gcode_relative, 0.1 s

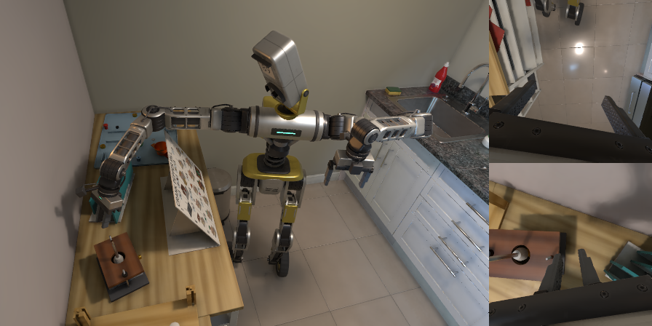R 437 -638 153, 29 -25 -93, -66 -76 0, 27. L 365 174 344, 0 0 -100, 0 100 0, 110. Base. Camera 1107 -213 1047, -75 5 -66, -1 100 8

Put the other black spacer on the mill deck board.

M100 (base) 0.0 0.0 -0.1
